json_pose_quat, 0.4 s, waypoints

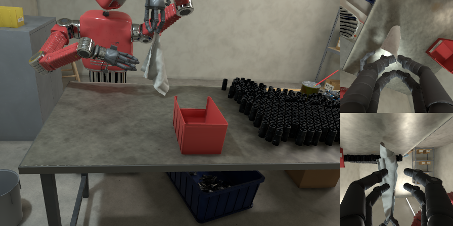R 555 169 916, -10 94 -31, -99 -11 0, 31, tips 18 -24 146, 18 23 147, -18 23 147, -18 -23 147. L 584 252 1089, 14 0 -99, 81 57 11, 0, tips 19 7 148, 18 -6 148, -18 -4 147, -18 5 148. Camera 1848 148 1298, -88 15 -44, 13 99 8
{"right": {"position": [0.555, 0.169, 0.916], "rotation": [0.391, -0.603, 0.542, 0.436], "gripper": 0.031, "thumb": [0.018, -0.024, 0.146], "index": [0.018, 0.023, 0.147], "middle": [-0.018, 0.023, 0.147], "ring": [-0.018, -0.023, 0.147]}, "left": {"position": [0.584, 0.252, 1.089], "rotation": [0.062, 0.461, 0.885, 0.031], "gripper": 0.000, "thumb": [0.019, 0.007, 0.148], "index": [0.018, -0.006, 0.148], "middle": [-0.018, -0.004, 0.147], "ring": [-0.018, 0.005, 0.148]}}

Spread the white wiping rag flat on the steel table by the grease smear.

{"right": {"position": [0.548, 0.202, 0.916], "rotation": [0.401, -0.589, 0.557, 0.427], "gripper": 0.032, "thumb": [0.018, -0.024, 0.147], "index": [0.018, 0.024, 0.147], "middle": [-0.018, 0.024, 0.147], "ring": [-0.018, -0.024, 0.147]}, "left": {"thumb": [0.018, -0.032, 0.119], "index": [0.018, 0.045, 0.102], "middle": [-0.018, 0.044, 0.103], "ring": [-0.018, -0.044, 0.102]}}
